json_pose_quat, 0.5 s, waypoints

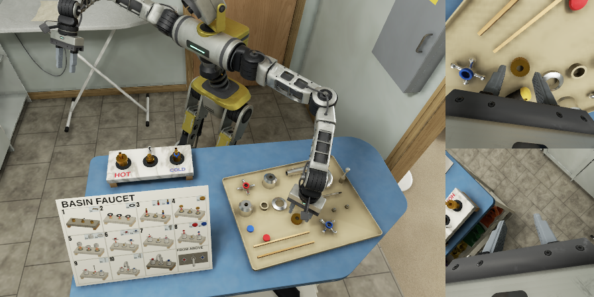R 498 -319 297, 46 12 -88, 24 -97 0, 52. L 300 649 51, 0 0 -100, 12 -99 0, 51. Base. Camera 922 748 1040, -52 -38 -76, -63 77 5
{"right": {"position": [0.498, -0.319, 0.297], "rotation": [0.032, -0.962, -0.117, -0.245], "gripper": 0.052}, "left": {"position": [0.300, 0.649, 0.051], "rotation": [0.000, -0.998, -0.061, 0.000], "gripper": 0.051}, "base": [0.000, 0.000, 0.000]}

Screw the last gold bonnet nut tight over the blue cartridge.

{"right": {"position": [0.498, -0.319, 0.296]}, "left": {"position": [0.300, 0.648, 0.019]}}
